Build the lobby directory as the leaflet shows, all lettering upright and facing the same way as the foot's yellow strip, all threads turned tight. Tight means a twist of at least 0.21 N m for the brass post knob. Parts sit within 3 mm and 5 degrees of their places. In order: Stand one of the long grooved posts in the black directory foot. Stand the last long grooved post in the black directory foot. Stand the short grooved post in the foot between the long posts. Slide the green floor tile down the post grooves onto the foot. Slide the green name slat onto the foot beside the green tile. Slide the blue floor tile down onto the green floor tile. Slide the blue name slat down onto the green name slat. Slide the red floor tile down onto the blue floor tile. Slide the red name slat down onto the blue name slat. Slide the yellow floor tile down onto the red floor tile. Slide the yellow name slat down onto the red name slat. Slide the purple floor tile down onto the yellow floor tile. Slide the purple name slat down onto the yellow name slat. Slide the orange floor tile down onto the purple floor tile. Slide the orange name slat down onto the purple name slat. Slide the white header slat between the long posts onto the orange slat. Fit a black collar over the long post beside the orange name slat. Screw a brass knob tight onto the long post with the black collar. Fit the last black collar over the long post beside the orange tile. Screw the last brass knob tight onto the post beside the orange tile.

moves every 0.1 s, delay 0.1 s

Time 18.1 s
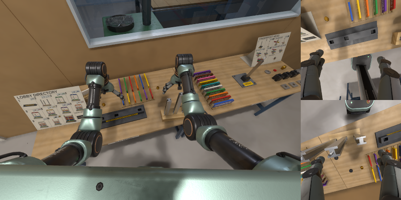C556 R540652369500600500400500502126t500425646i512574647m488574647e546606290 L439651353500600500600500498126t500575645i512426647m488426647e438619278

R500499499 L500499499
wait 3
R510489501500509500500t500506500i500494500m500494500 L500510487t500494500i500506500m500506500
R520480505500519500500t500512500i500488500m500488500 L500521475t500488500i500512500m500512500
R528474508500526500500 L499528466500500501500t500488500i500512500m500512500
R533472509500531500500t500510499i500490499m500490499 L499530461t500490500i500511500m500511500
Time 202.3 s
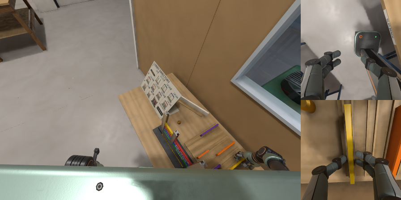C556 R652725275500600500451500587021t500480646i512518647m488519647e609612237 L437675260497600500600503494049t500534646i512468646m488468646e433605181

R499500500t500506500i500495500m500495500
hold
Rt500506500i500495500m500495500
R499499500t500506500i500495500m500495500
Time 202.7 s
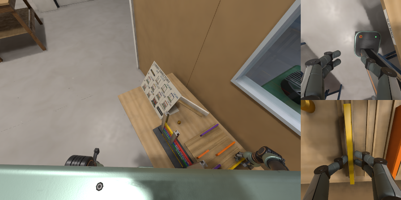C556 R652726275500600500451500587013t500485646i512515647m488515647e609612237 L437675260497600500600503494049t500534646i512468646m488468646e433605181

Rt500506500i500495500m500495500
Rt500501500i500498500m500498500
Rt500510495i500493497m500493497
R499498500t500519489i500486493m500486493
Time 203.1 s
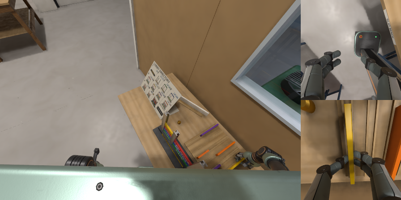C556 R652725275500600500451500587009t500487647i512513647m488513647e609612237 L437675260497600500600503494049t500534646i512468646m488468646e433605181

R500489500t500526485i500481491m500481491
R500477500i500481491m500481491
R496466502500497500500t500524487
R491459506500493500500
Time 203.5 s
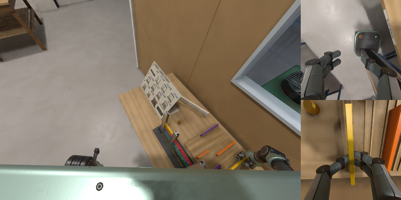C556 R652719275500600500451500587006t500489645i512512646m488512646e612609231 L437675260497600500600503494049t500534646i512468646m488468646e433605181

R482457514500485501500m500481491
R473457522500478501500
R469458526500474500500
R469459526500474500500
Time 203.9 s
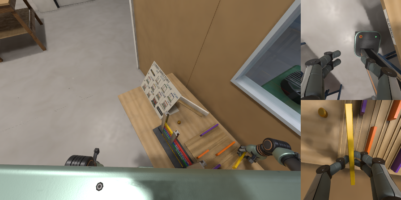C556 R644701283500600500430500572006t500489645i512512646m488512646e621598222 L437675260497600500600503494049t500534646i512468646m488468646e433605182

R469458526500474501500
R470459524500475501500
R469459524500477501500
R468460523500481501500
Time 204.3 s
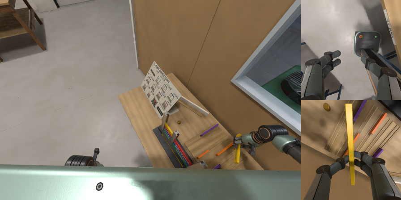C556 R630683293500600500408500540006t500489645i512512646m488512646e628588223 L437675260497600500600503494049t500534646i512468646m488468646e433605181

R467459521500484500500
R466457519500485500500
R467457516500481500500
R467456514499475500500
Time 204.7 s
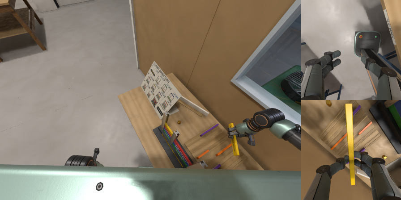C556 R618667301500600500402500518006t500489645i512512646m488512646e631583227 L437675260497600500600503494049t500534646i512468646m488468646e433605181

R467455513499472501500
R469456512500472501500
R474462509500476500500
R478469507500480500500
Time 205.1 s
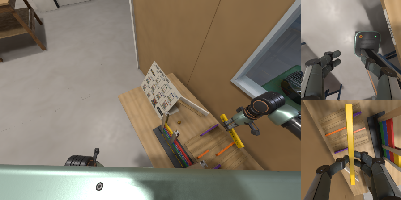C556 R603646308500600500403500474006t500489645i512512646m488512646e631583233 L437675260497600500600503494049t500534646i512468646m488468646e433605181

R487482504500489500500i500480491
hold
hold
hold
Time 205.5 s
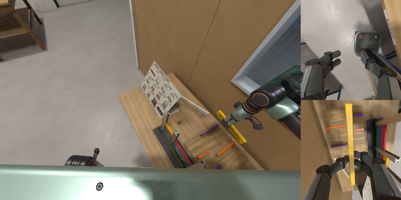C556 R599640309500600500408500461006t500489645i512512646m488512646e629589236 L437675260497600500600503494049t500534646i512468646m488468646e433605181

hold
hold
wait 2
R499500499
hold
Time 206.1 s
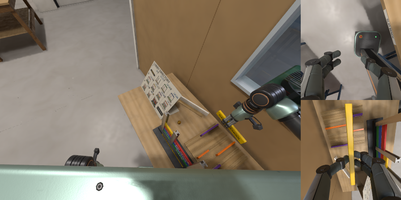C556 R599640309500600500408500461006t500489645i512512646m488512646e629589236 L437675260497600500600503494049t500534646i512468646m488468646e433605181

hold
hold
B498502501
B492509503
B483519506
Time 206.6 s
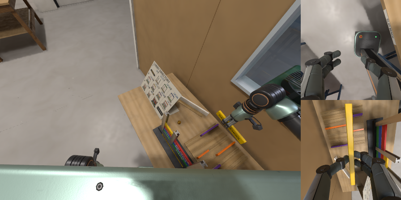C556 R599641309500600500408500461006t500489645i512512646m488512646e628589236 L437675259497600500600503494049t500534646i512468646m488468646e432605181

B475528509
B468536512
R494495495t500523488i500480490m500480491 B462542514
B459545516
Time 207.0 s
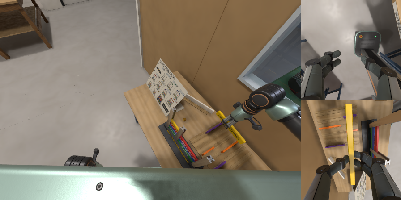C557 R598641308500600500408500461006t500489645i512512646m488512646e627588235 L436674259496600500600503494049t500534646i512468646m488468646e430604180

B458547517
B461543515
B463540514
B468535512
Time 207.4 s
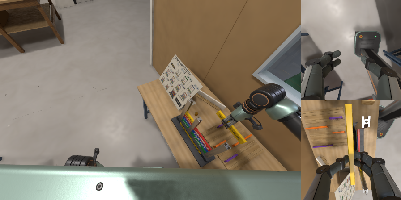C556 R599640309500600500408500461006t500489645i512512646m488512646e630589237 L437675260497600500600503494049t500534646i512468646m488468646e434605182

B474529510
B483520507
B491510504
hold
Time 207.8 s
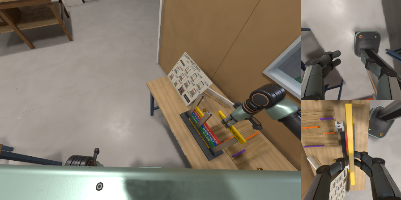C556 R599640310501600500408501461006t500489645i512512646m488512646e630589238 L438675260497600500600503494049t500534646i512468646m488468646e434605183

hold
hold
hold
hold
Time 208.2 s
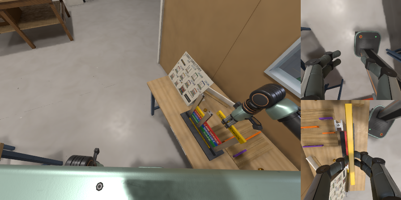C556 R599641309500600500408500461006t500489645i512512646m488512646e628589236 L437675259497600500600503494049t500534646i512468646m488468646e432605181

R496498497
R496503499
R497507500
R498505500
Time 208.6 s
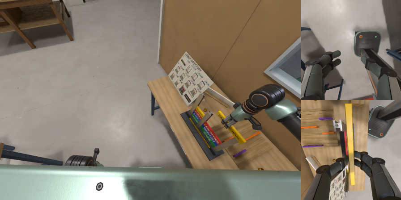C556 R599641309500600500408500461006t500489645i512512646m488512646e628590237 L437675260497600500600503494049t500534646i512468646m488468646e433605182

hold
hold
R498499499
hold
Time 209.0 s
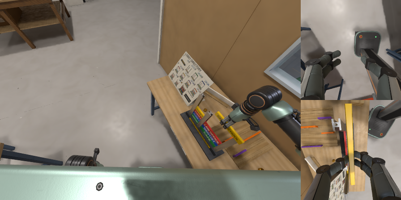C556 R598643309500600500408500461006t500489645i512512646m488512646e626593236 L437675259497600500600503494049t500534646i512468646m488468646e432605181

hold
hold
hold
R500499500
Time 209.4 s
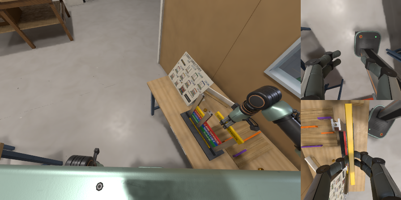C556 R598643309500600500408500461006t500489645i512512646m488512646e626593236 L437675260497600500600503494049t500534646i512468646m488468646e433605181

R501498500
hold
hold
hold
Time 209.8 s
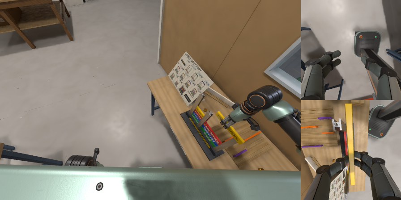C556 R598643309500600500408500461006t500489645i512512646m488512646e627592236 L437675260497600500600503494049t500534646i512468646m488468646e433605181

R502501510499500501500
R504503520498500503500
R506504523497500503500
R509505522497500502500
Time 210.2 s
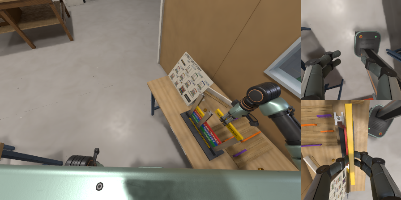C556 R600644315497600498408496461006t500489645i512512646m488512646e622599240 L437675260497600500600503494049t500534646i512468646m488468646e433605182

R509505514
R508504505
R505503500
R501502499
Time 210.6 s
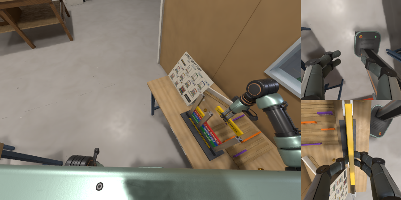C556 R604646320496600496408494461006t500489645i512512646m488512646e617604245 L437675259497600500600503494049t500534646i512468646m488468646e433605181

R499503499
R499504500
R499506500
R499507499
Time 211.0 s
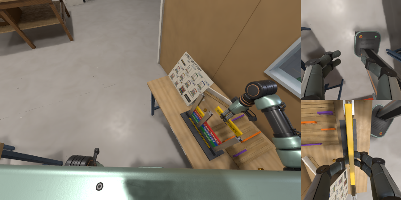C556 R604649320496600496408495461006t500489645i512512646m488512646e616605246 L437675260497600500600503494049t500534646i512468646m488468646e433605181

R499504499
hold
hold
hold
hold
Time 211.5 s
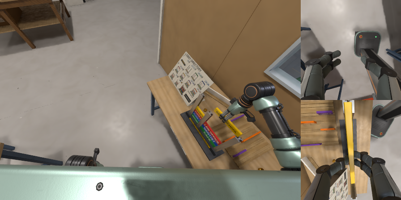C556 R604650320496600496408495461005t500489645i512512646m488512646e615606245 L437675260497600500600503494049t500534646i512468646m488468646e433605181

R499492499
R499486499
R500485499
R498487499
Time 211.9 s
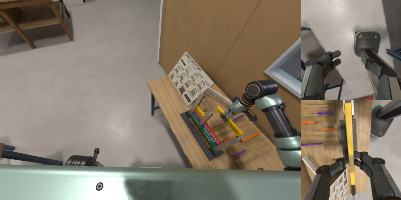C556 R604647320496600496408495461005t500489645i512512646m488512646e616605245 L437675260497600500600503494049t500534646i512468646m488468646e433605181

R490491496
R482496491
R482497483501500499500
R488496477502500498500
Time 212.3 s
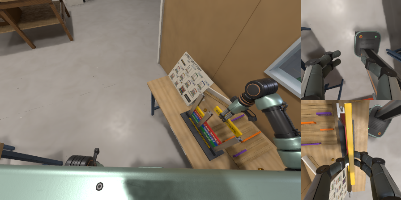C556 R599644318496600496408495461005t500489645i512512646m488512646e616605245 L437675259497600500600503494049t500534646i512468646m488468646e433605181

R496495478503500498500t500522489i500480490m500480490
R502496482502500498500
R503497490501500499500
hold
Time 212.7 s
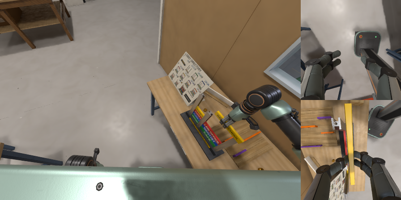C556 R598643310500600500408499461006t500489645i512511646m488512646e625595237 L437675260497600500600503494049t500534646i512468646m488468646e433605182

hold
hold
hold
hold
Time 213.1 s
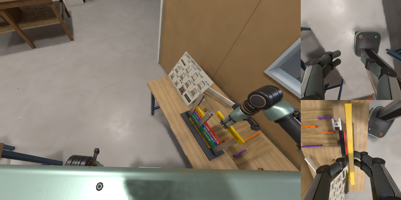C556 R598643309500600500408500461006t500489645i512511646m488511646e627592236 L437675259497600500600503494049t500534646i512468646m488468646e433605181

hold
hold
R501501510499500501500
R503503520498500502500
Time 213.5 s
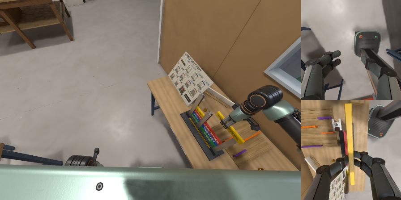C556 R599643310500600500408499461006t500489645i512511646m488511646e627592236 L437675260497600500600503494049t500534646i512468646m488468646e433605181

R505504523497500503500
R508505522497500502500
R509504514
R508503506
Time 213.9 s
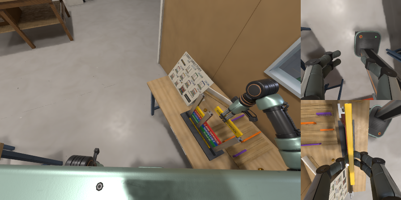C556 R602645319495600495408494462006t500488645i512511646m488511646e617604244 L437675259497600500600503494049t500534646i512468646m488468646e433605181

R505503501
R501503498
R499504498
R499504499
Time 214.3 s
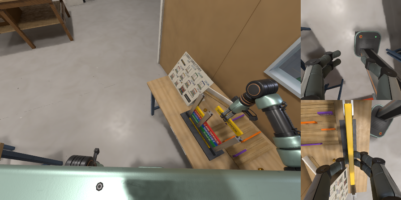C556 R604647320496600496408494462006t500488645i512511646m488511646e616605246 L437675260497600500600503494049t500534646i512468646m488468646e433605181

R499506500
R499507500
hold
R499500499
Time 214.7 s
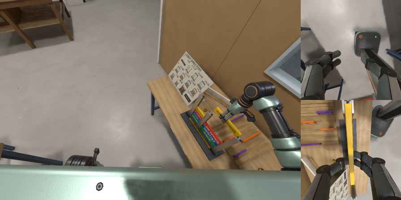C556 R604650320496600496408494462006t500488645i512511646m488511646e615606245 L437675259497600500600503494049t500534646i512468646m488468646e433605181

hold
hold
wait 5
R500511498
R500522496
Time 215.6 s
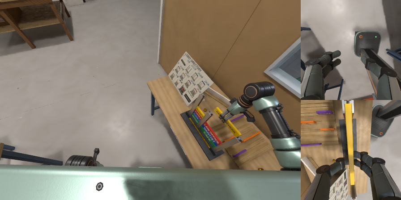C556 R604651320496600496408495462006t500488645i512511646m488511646e615606245 L437675260497600500600503494049t500534646i512468646m488468646e433605181

R499523496
R499519498
R500515500
R499511500
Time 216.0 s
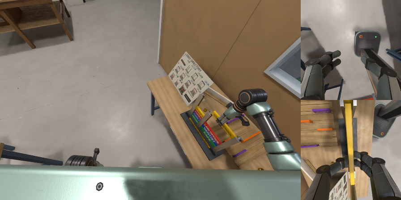C556 R604661319496600496408494462006t500488645i512511646m488511646e611610243 L437675260497600500600503494049t500534646i512468646m488468646e433605181

R499505499
hold
hold
hold
R499511500
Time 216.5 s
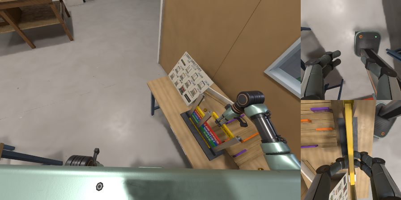C556 R604663319496600496408495462006t500488645i512511646m488511646e610611243 L437675260497600500600503494049t500534646i512468646m488468646e433605181

R499524500
R499532500
R499534500
R499535500
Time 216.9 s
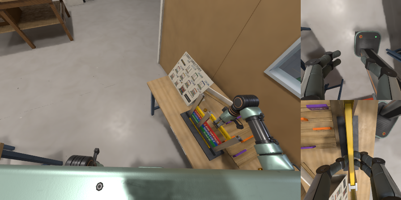C556 R604673320496600496408494462006t500488645i512511646m488511646e605615243 L437675260497600500600503494049t500534646i512468646m488468646e433605181

R499531500
R499522499
R499513499
R500506499
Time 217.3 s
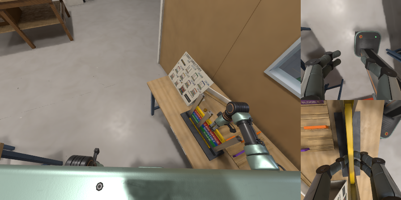C556 R604686320496600496408494462006t500488645i512511646m488511646e599619244 L437675260497600500600503494049t500534646i512468646m488468646e433605181

R500501500
hold
hold
Rt500512495i500490496m500490496
R499498499t500499500i500499500m500499500
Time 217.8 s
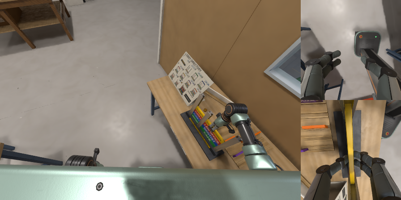C556 R604688320496600496408495462006t500488645i512511646m488511646e598619244 L437675260497600500600503494049t500534646i512468646m488468646e433605181

R499497499t500499500i500501500m500501500
R499495499t500498500i500503500m500503500
R497483499t500497499i500504499m500504499
R491472496t500492500i500508500m500508500
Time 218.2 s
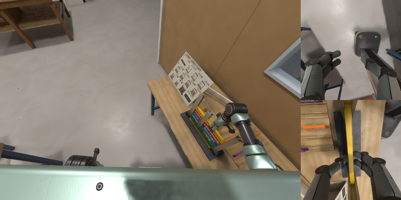C556 R604688320496600496408495462010t500486646i512513647m488513647e598619244 L437675260497600500600503494049t500534646i512468646m488468646e433605181

R472479487t500491499
R456492478500501501500t500494500
R462506466500508500500
R478516457500516500500
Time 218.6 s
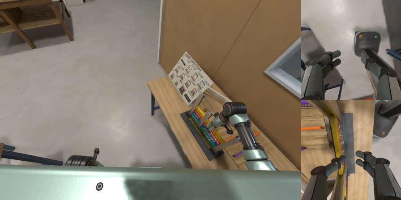C556 R592680315496600496408495462025t500478645i512520647m488520646e596620237 L437675259497600500600503494049t500534646i512468646m488468646e433605181

R497522451500521500500
R512524449500522500500
R520523450501521500500
R525521452501520500500
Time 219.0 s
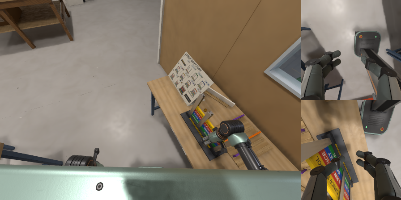C556 R590688294496600498401496490026t500477645i512521647m488521647e600616218 L437675260497600500600503494049t500534646i512468646m488468646e433605181

R532519455500522499500
R538518461500524499500
R544517466499527499500
R549516471499528499500
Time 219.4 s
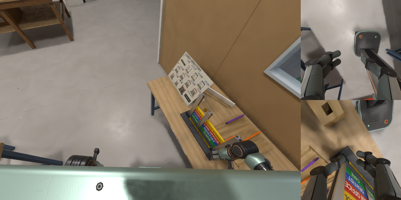C556 R603697275497600500403497523026t500477645i512521647m488521647e613600207 L437675260497600500600503494049t500534646i512468646m488468646e433605182

R550515474500527499500
R550514474500527499500
R550514474500528499500
R550514474500528499500
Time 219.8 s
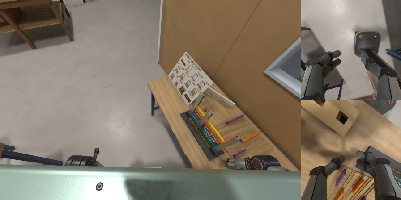C556 R625705262498600500421498561026t500477645i512521647m488521647e622589207 L437675260497600500600503494049t500534646i512468646m488468646e432605181

R549514475500527499500
R548514475499527498500
R542513477499524498500
R532509483500518499500
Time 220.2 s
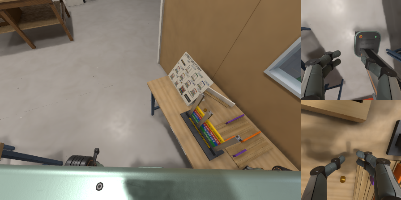C556 R645711252499600501449499586026t500477645i512521647m488521647e622591209 L437675260497600500600503494049t500534646i512468646m488468646e433605182

R519505490500511499500
hold
R499499500
hold
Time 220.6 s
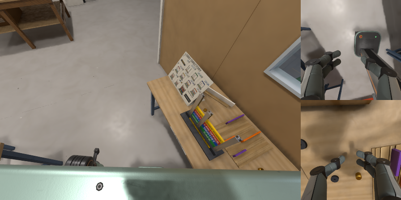C556 R657714246500600500471499596026t500477645i512521647m488521647e620594212 L437675260497600500600503494049t500534646i512468646m488468646e432605182

B501499501
B510498505
B525496514
B539494522
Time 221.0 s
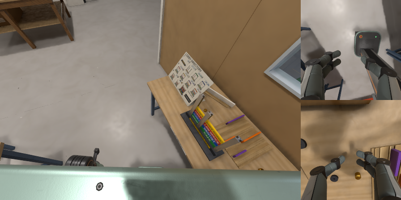C556 R657714247500600501470499596026t500477645i512521647m488521647e621594213 L437675260497600500600503494049t500534646i512468646m488468646e433605183

B547493526
B547493527
B540494523
B524496514
